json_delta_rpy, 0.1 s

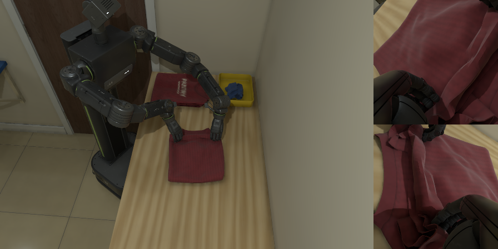R 450 44 35, -22 2 -98, 97 -8 -22, 52, tips 12 7 104, 18 71 106, 3 72 106, -10 71 102, -23 73 91. L 615 181 36, -9 21 -97, -38 90 23, 51, tips 12 -7 104, 17 -71 105, 3 -71 105, -10 -72 102, -23 -73 92. Base. Camera 1097 -700 1265, -39 52 -76, 79 61 1

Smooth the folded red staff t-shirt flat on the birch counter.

{"right": {"position": {"x": -3.9, "y": 1.2, "z": 0.2}}, "left": {"position": {"x": -1.5, "y": 3.9, "z": -0.2}, "grip": 0.63}}
